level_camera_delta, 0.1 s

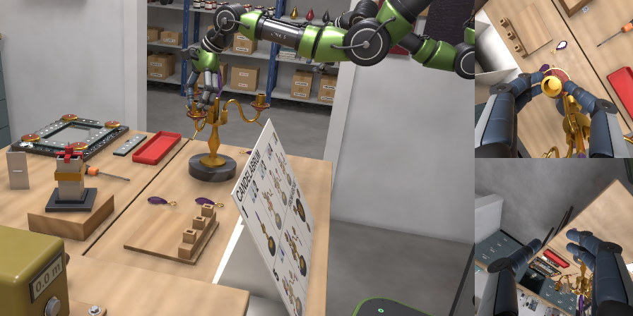R 288 287 1531, -36 91 19, 43 35 -83, 38, tips 0 -28 146, 12 27 146, -12 27 146. L -78 347 1153, -13 93 -35, -64 19 74, 31, tips 0 25 146, 12 -23 147, -12 -24 147. Base. Camera 602, 3 39 92, 100 -9 0

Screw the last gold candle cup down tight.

R500500500500500500499t500501500i500500500m500500500 L498499501499467501501t500500500i500500500m500501500 B500500500
